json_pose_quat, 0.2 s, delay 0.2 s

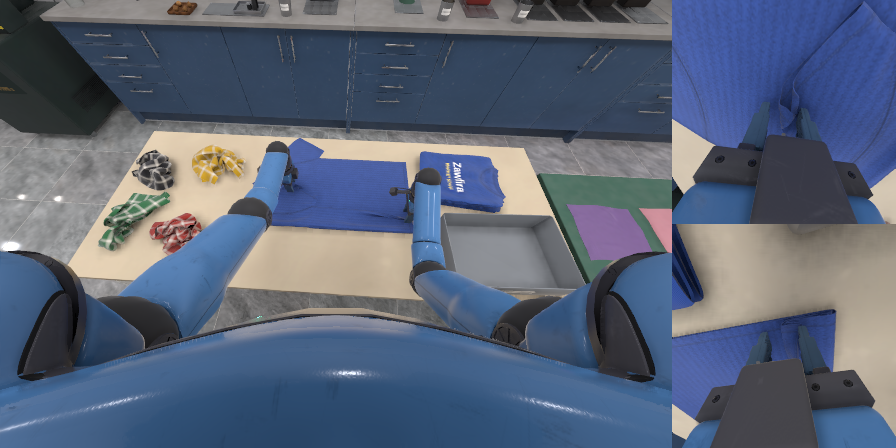R 552 -289 27, 0 0 -100, -100 6 0, 41. L 703 198 27, 15 -1 -99, -99 7 -15, 40. Base. Head 0 62. Camera 94 0 810, 47 0 -88, 0 -100 0
{"right": {"position": [0.552, -0.289, 0.027], "rotation": [0.001, -0.684, 0.729, -0.001], "gripper": 0.041}, "left": {"position": [0.703, 0.198, 0.027], "rotation": [0.053, -0.681, 0.729, -0.054], "gripper": 0.040}, "base": [0.000, 0.000, 0.000], "head": [0.002, 1.083]}

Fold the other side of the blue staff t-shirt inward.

{"right": {"position": [0.580, -0.291, 0.030]}, "left": {"position": [0.728, 0.196, 0.030], "rotation": [0.095, -0.676, 0.723, -0.101]}}
